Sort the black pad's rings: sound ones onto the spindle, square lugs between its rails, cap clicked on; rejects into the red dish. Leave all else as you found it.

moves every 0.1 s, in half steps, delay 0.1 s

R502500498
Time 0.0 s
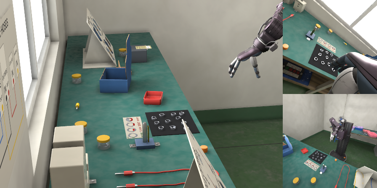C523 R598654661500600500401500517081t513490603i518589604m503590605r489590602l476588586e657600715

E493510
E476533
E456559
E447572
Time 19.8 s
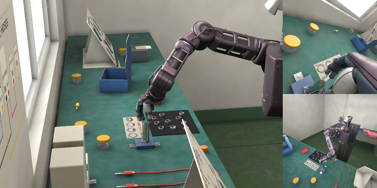C523 R503684635499600500446500584030t512518605i520561605m506560605r492533555l482533550e556613664

R567508614499470498500
R571516613501470497500
R572520610501470497500
R571524608502468499500
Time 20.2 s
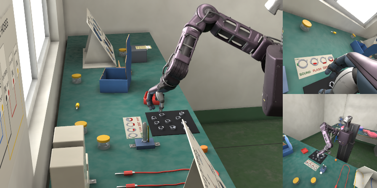C523 R515684655500600499432500573030t512518605i520561605m506560605r492533555l482533550e562603686

R571528608500468500500e559514634
R569530609500468500500e570542647
R568534605499470498500e586568654
R565542604501470497500e603592650
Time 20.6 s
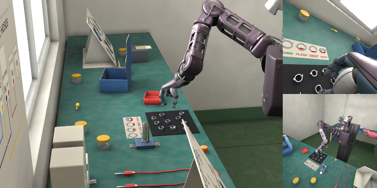C523 R528689676499600499418500557030t512518605i520561605m506560605r492533555l482533550e574605712

R565548602502468499500e627614639
R555552586500474500500e624612606
R539550560500482500500e595586568
R522538532e551554530
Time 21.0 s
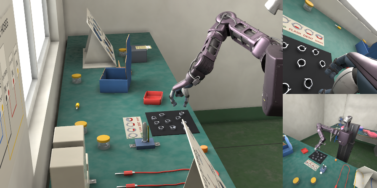C523 R541698696500600499408501539030t512518605i520561605m506560605r492533555l482533550e596624738

R509520512e521526511
hold
hold
hold
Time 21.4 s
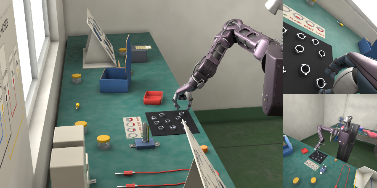C523 R543703700501600499406501535030t512518605i520561605m506560605r492533555l482533550e603631742

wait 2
R499498496
R497498497
hold
R499500498
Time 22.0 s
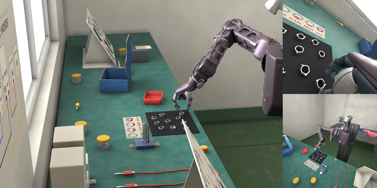C523 R543703700501600499407501536030t512518605i520561605m506560605r492533555l482533550e602631742

hold
hold
R497514499503500501500
R494528500503502501500e494526502
R496536499e494534502
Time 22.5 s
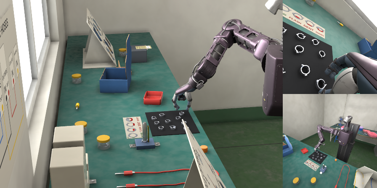C523 R543704700500600500407500536030t512518605i520561605m506560605r492533555l482533550e602631742

R498530501e498532501
R500518500
hold
hold
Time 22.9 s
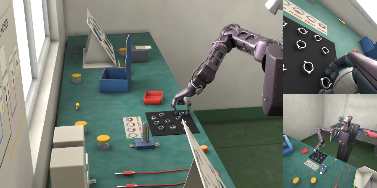C523 R542709700500600500407500536030t512518605i520561605m506560605r492533555l482533550e601636742

Rt501501500
hold
Rt501505500i500495500m500495500
R501502497
Re505512502
R499502498t500506500i499495500m500495500
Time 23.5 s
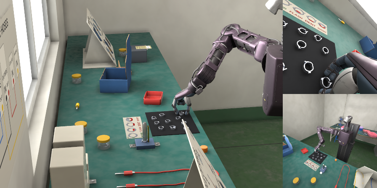C523 R542709700500600500407500536025t512519605i520557605m506556605r492533555l482533550e601637742

Rt500506500i499495500m500495500
Rt501507500i500495500m500495500
Rt501508499i500495500m500495500
Rt501510499i500495500m500495500
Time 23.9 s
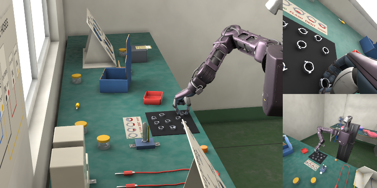C523 R542709700500600500407500536019t512520606i520551605m506551605r492533555l482533550e601638742

Rt501506499i500495500m500495500
Rt501508498i500499499m500499499
Rt501512497i499497498m499498498r500501498l500500498
R500500500r500500497
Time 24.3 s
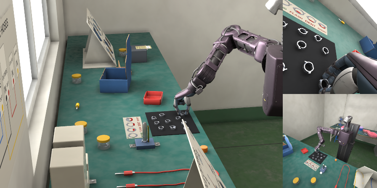C523 R542709700500600500407500536017t512520605i520549606m506548606r492533555l482533550e601638742

R500486500m499497499l500500498
R499464496501496502500t501511498r500500498l500500498
R495428487501474502500
R492402471501450502500i499495499m500495498r500500498l500500498
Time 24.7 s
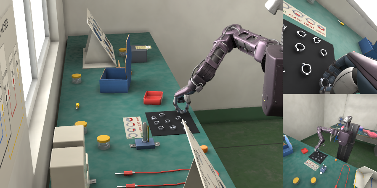C523 R542705700500600500406500535015t512523605i520550605m505550606r492534552l482533548e603637742

R483396447501432502500
R473406420501424504500
R462426401499422504500t501509498i499494498r499501499l500501499
R455444389499420503500e435452466
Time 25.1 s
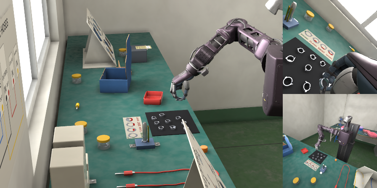C523 R538686689498600501400498491015t512523605i520550606m505549606r492534551l482533546e606630743

R453464387499422503500e422454456
R451478388499422503500
R448488393498422501500
R446494398500424500500
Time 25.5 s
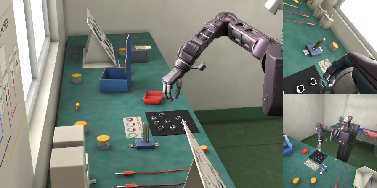C523 R529679668497600499418497442015t512523605i520550606m505549605r491534550l482534545e591621735

R442496404500424500500
R443498408500422500500
R443500412500420500500
R442502417502420499500
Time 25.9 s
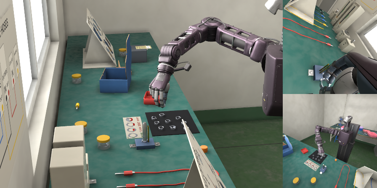C523 R517678650499600498457498410015t512523605i520550606m505549605r491534550l482534545e574624722

R440502422503422501500
R439504426503424501500
R448506440501442502500
R461508457501464502500
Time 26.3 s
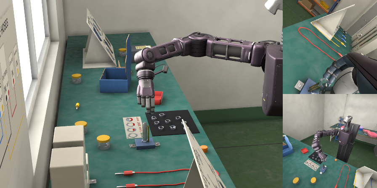C523 R506679636501600499507499400015t512523605i520550606m505549605r491534550l482534545e557634699

R477506478
R491502493503496501500
hold
R500498500501500502500
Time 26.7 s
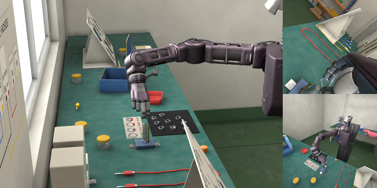C523 R502680632500600499518499402015t512523605i520550606m505549605r491534550l482534545e553637685

hold
R502500499
hold
Rt500509498r500501499
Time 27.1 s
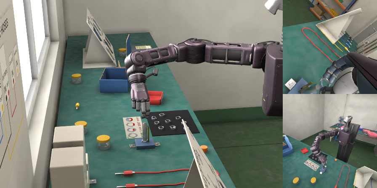C523 R501680632500600499518499402015t512523605i520550606m505549605r491534550l482534545e553637685

R501508497
R501524497502502499500
R501534497
R502532499
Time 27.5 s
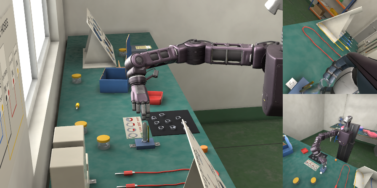C523 R501683632500600500517500401015t511522605i520550605m505549605r491535549l482534545e553638685

R502524499
R504524499
R501524497e499502496
R501526497e499504496
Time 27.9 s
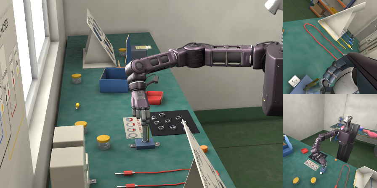C523 R502688632500600500517500401015t511522605i520550605m505549605r491535549l482534545e553641685

R501528497
R502536499
R502540499
R501546497
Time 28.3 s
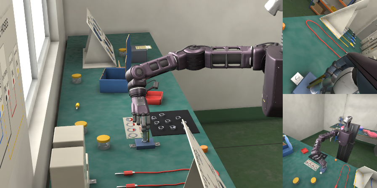C523 R501694632500600500517500401015t511522605i520550605m505549605r491535549l482534545e553643685

R501540497
R501528497
R502516499
hold
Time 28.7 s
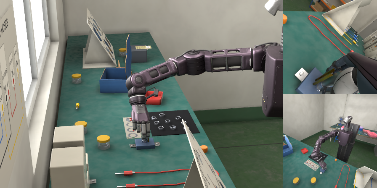C523 R501701632500600500517500401015t511522605i520550605m505549605r491535549l482534545e553648684

R501502497502500499500
hold
hold
Rt501507499i499496499m500497499
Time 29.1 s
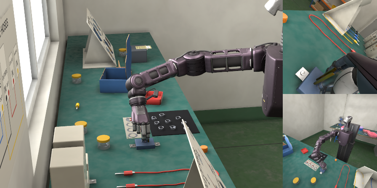C523 R501702632501600500517500401015t511522605i520550605m505549605r491535549l482534545e553648683

Rt500502500i500499500m500499500
Rt500499500i500501500m500501500
R502498499t500497500i500503500m500503500
Rt500495500i500505500m500505500
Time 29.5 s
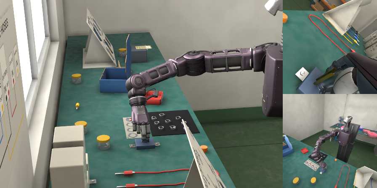C523 R501702632500600500517500401017t511521605i520551606m505550606r491535549l482534545e553648683

Rt501493499i500510500m500511500r500499502l500500501
Rt501498499m500509500r500499504
Rt501501499
Ri500502500r500500504l500500501
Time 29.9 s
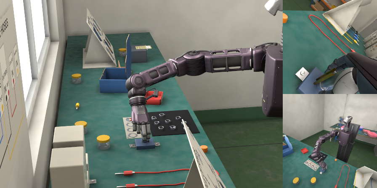C523 R501702632500600500517500401032t512516605i520560606m505560606r492534552l482534546e553648683

Rt501502500r500500502l500500501
Rr500500502l500500501
Rl500500501
R501496497l500500501
R501478497l500500501
R501452497l501499502
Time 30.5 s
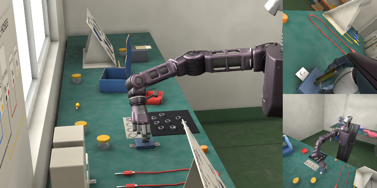C523 R501702632501600501517500401030t513518604i520561606m505561606r492534555l481534548e553648683

R502414499l501499502
R507390502501502502500
R530414523501514502500e517440570
R559460545500528500500e535456615
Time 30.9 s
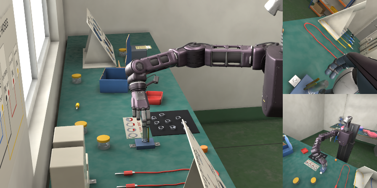C523 R502685632500600501516501401030t513518604i520561606m505561606r492534555l482533550e553641686

R582496566499540498500e558464643
R596518576499548498500
R604530581500556500500
R609540582500560500500
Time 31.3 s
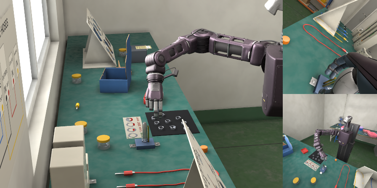C523 R517685645500600501488501401030t513518604i520561606m505561606r492534555l482533550e563633710

R607548578499560498500
R604558575499560498500
R589562563499554498500
R564560543499540498500
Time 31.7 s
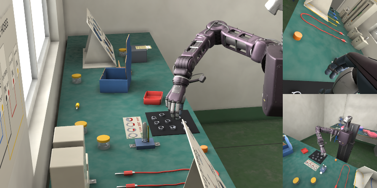C523 R537695660500600501450501413030t513518604i520561606m505561606r492534555l482533550e582630730

R535548521499524498500
R514528508
hold
hold
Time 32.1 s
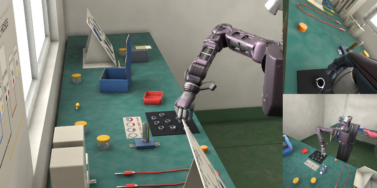C523 R544703665501600500438500422030t513518604i520561606m505561606r492534555l482533550e590635736

R497514492501496502500
R495526487501494502500
R496534489501494502500
R498530494e489514493
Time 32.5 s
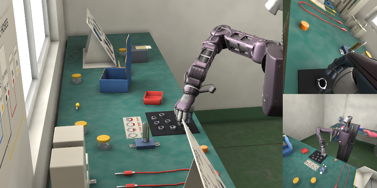C523 R543706664500600500440500420030t513518604i520561606m505561606r492534555l482533550e589636736

R501520497e495504498
R501508497500500500500e497500499
hold
hold
